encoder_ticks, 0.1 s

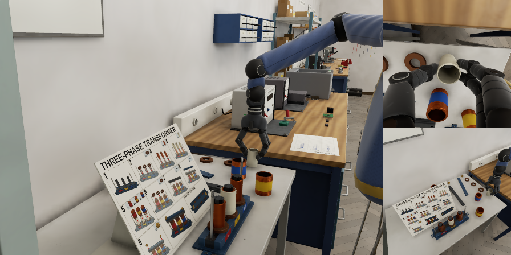R joints 102 57 -123 114 -66 -3 -46, 649 -392 63, 0 0 -100, -98 -18 0, 35, tips 0 -29 176, 15 29 177, -15 29 178. Torso joints 795. Base. Camera 64 910 551, 55 -79 -26, -82 -57 1
3209,2697,644,3342,1295,2011,1519,35,0,-29,176,15,29,177,-15,29,178,795,0,0,2048

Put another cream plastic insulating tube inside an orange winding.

3233,2699,660,3382,1264,2022,1557,21,0,-6,167,15,10,171,-15,10,172,795,0,0,2048
